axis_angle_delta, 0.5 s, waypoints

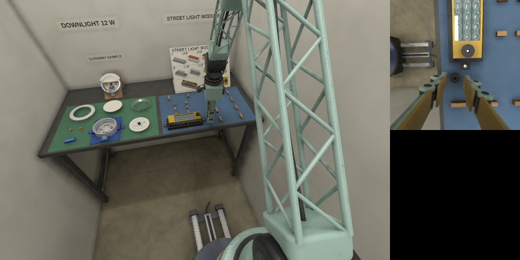R 765 -51 50, 0 1 -100, 99 -17 0, 40. Camera 57 194 755, 65 -14 -74, -21 -98 0

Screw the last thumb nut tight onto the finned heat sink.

position: 0.0 0.0 -2.3; rotation: -0.88 -0.03 -0.48 0.4
